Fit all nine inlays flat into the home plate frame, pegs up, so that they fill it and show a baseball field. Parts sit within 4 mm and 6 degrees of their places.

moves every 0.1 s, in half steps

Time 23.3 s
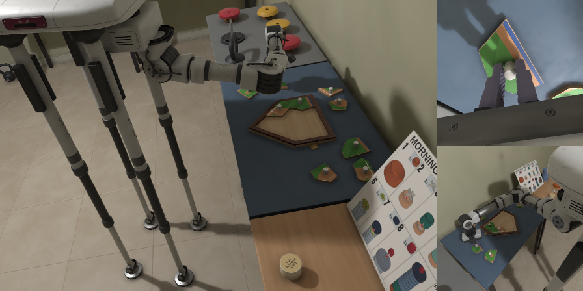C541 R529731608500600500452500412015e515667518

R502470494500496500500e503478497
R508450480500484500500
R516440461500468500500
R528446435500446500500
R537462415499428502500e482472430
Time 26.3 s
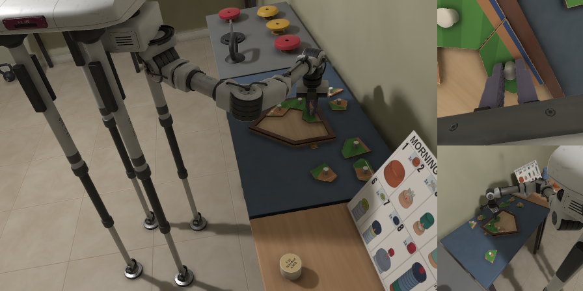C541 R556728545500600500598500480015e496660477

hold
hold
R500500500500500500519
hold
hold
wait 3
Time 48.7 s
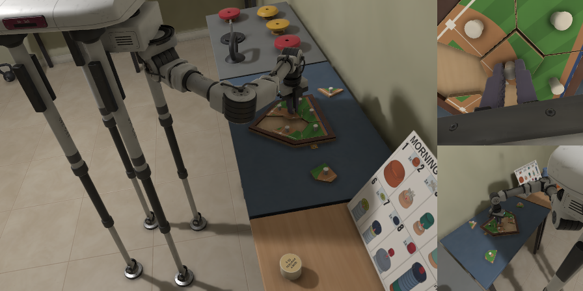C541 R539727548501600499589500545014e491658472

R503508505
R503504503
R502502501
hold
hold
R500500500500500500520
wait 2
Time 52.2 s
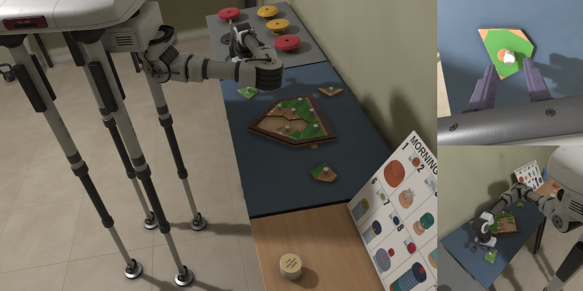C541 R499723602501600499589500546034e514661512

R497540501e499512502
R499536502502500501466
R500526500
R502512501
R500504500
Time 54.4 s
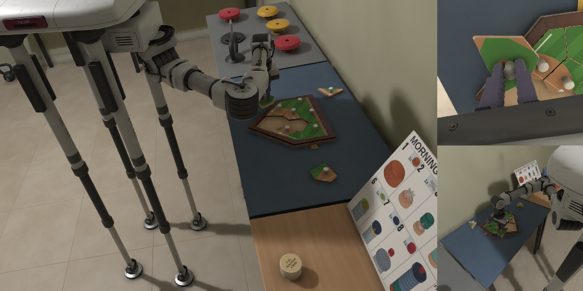C541 R515716560500600501598499520015e493656473

R539506401498520499500e432492435
R537514407500518500500e434500444
R532526424500514500500
R523532446498510499500
R513528471498506499500
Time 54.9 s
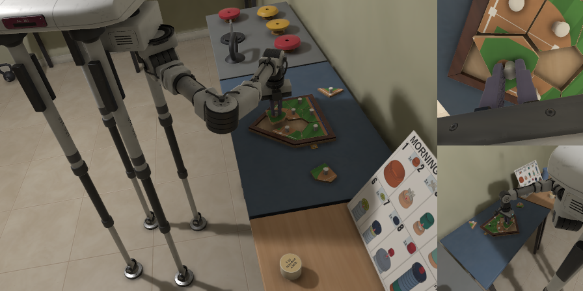C541 R523722539501600500600499506015e478657461

R505522489
hold
hold
R500500500
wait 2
R499504502502502501500
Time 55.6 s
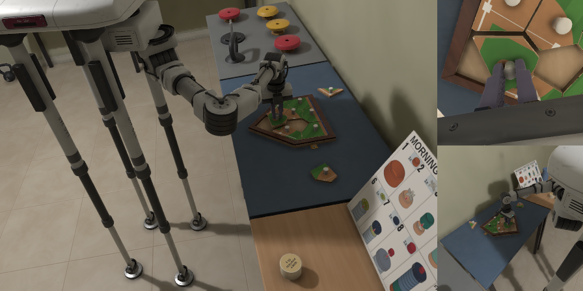C541 R523724539501600500600499506015e477658461

R499508502
R500512500
R502512501
R503512503
R503508503
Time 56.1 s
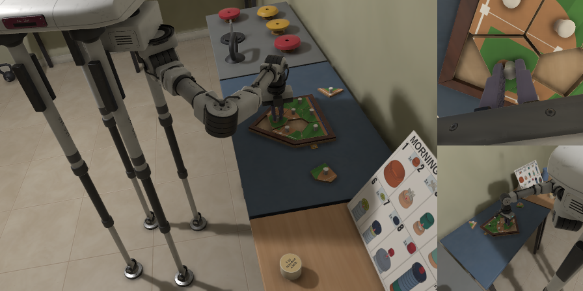C541 R523727539500600500600500505015e477660461

R502504501
hold
hold
R500500500500500500519
hold
hold
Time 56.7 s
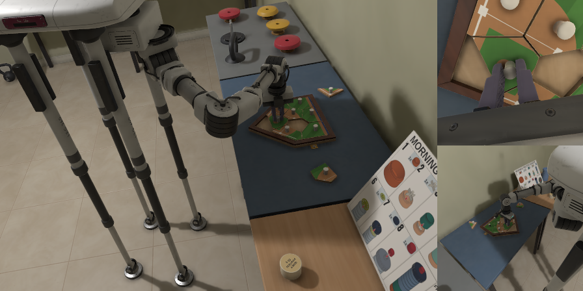C541 R524728539500600500600500505016e477660461

hold
hold
hold
R502488494
R507476485500498500500
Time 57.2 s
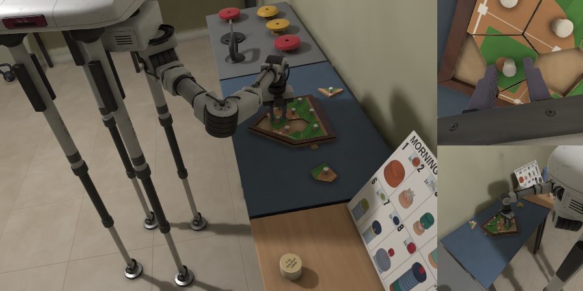C541 R524726538500600500600500505034e477660461

R516468463500494500500
R525466441500490500500
R536478419500488500500e458476472
R542490406500486500500e461482477
R543498400500486500500e460492479
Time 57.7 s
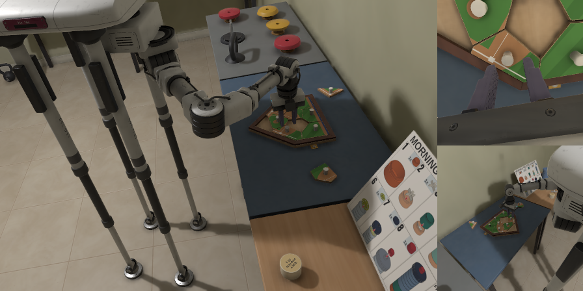C541 R532720519500600501599500516034e469655455

R543500400500486500500e465496483
R544500398498484499500e474494488
R544502398498484499500e481498492
R546498399498484499500e485498493
R543500400498486499500e491494495
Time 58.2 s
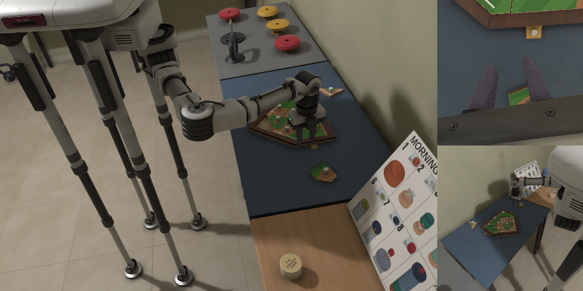C541 R543720492500600500596500529034e462654452

R543500400498486499500e500500500
R545498401499484497500e502496501
R538502411499486497500
R531508426500490500500
R523506453500492500500
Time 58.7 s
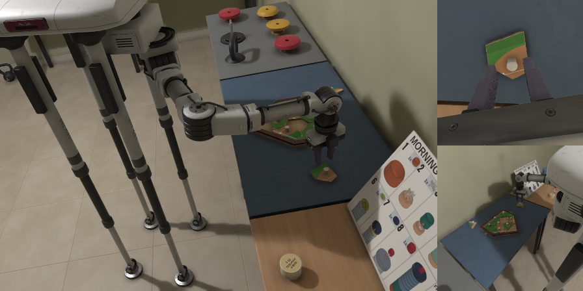C541 R553721469500600500592500540034e463654453

R512508476
R505504491
hold
hold
hold
R497516501
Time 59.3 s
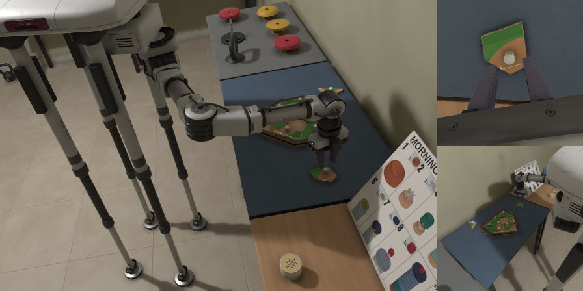C541 R554722467500600500591500541034e464655453

R497532503e501508503
R499542502
R499540502498500499466
R499530502
R502512501
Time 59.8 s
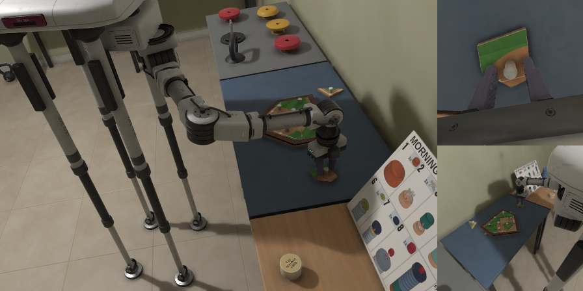C541 R554731467500600499591500541034e464659454

hold
hold
hold
hold
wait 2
R498486499
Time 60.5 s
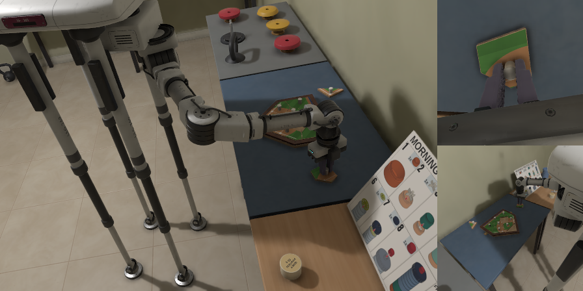C541 R554731467500600499591500541015e465659454

R499468502500502500500
R496450511499514502500
R495442524501528503500e501468498
R489448541502548501500e497472497
R487460555500566500500e501478498
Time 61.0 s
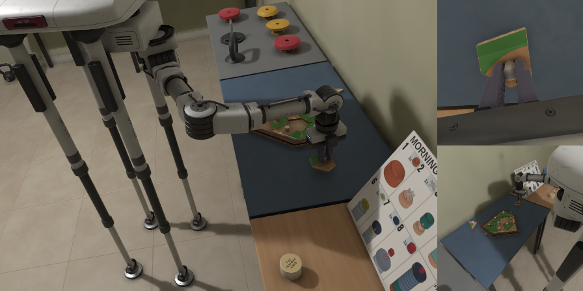C541 R553719472500600499598500522015e464653453

R484478564499578502500e504486501
R483494568501584503500e508494502
R484500571502586501500
R484502571500586500500
R484500571500584500500
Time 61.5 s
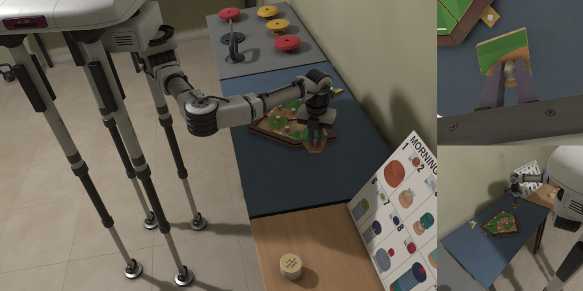C541 R549716488499600499590500456015e466652454

R485500569499584502500e515498507
R483500568499586502500e520496510
R483500570500586500500e520498510
R484500571502586501500e520502510
R485500569502586501500
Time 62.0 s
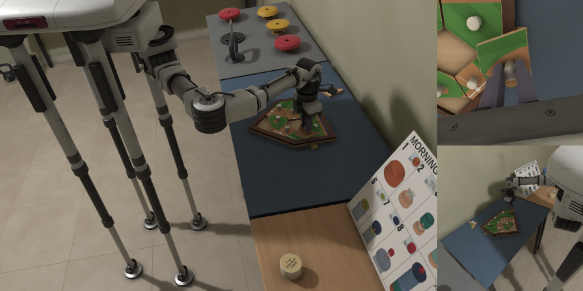C541 R545716509499600500525500403015e471652456

R485500569500586500500
R485500569500584500500
R485506569500582500500e530508520
R484514564500578500500e528508519
R488526551500564500500e522512515
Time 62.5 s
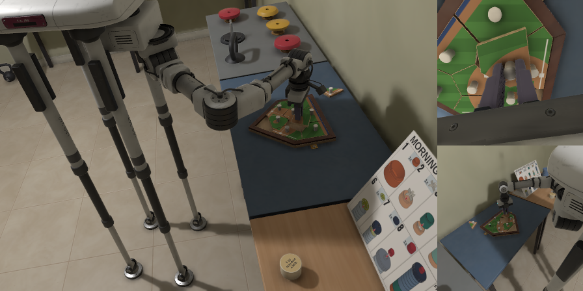C541 R541718527500600500451500413015e479654461

R491534535500546500500
R496528520502526501500
R498518508502512501500
R499510502
R500504500
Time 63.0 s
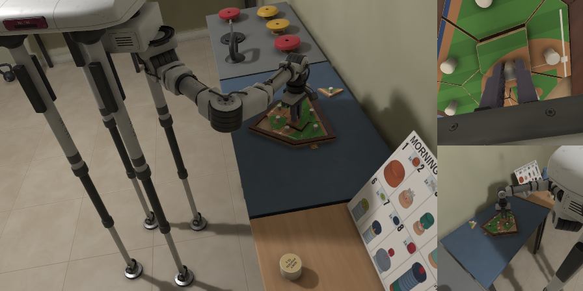C541 R540724532499600501433500426015e481658463

hold
hold
R501502498498498499500
R501504498
R501506498
R500506500500498500500
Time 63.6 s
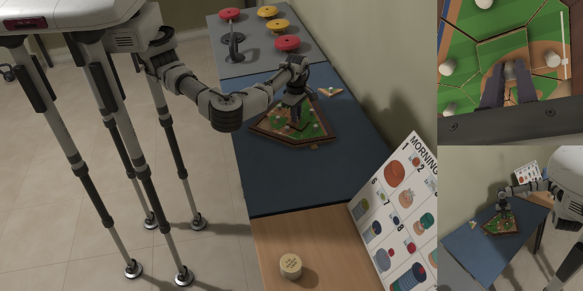C541 R540725532500600500433500426015e481658463

R500508500
R500510500
R498510499
R498510499
R498508499
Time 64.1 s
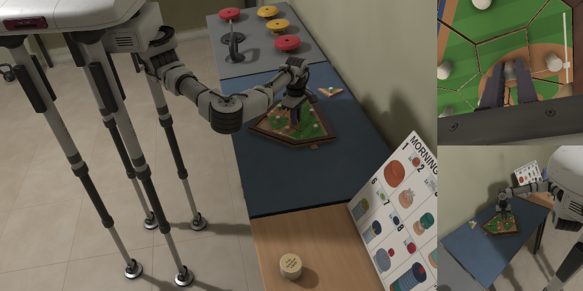C541 R539727532500600500434500425015e481659463

R500504500
hold
hold
R500500500500500500519
hold
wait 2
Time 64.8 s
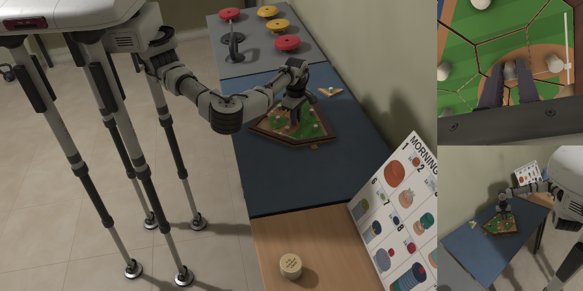C541 R539728532500600500434500425025e481660463

hold
hold
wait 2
R500488500
R500474500
R501466503e501478498
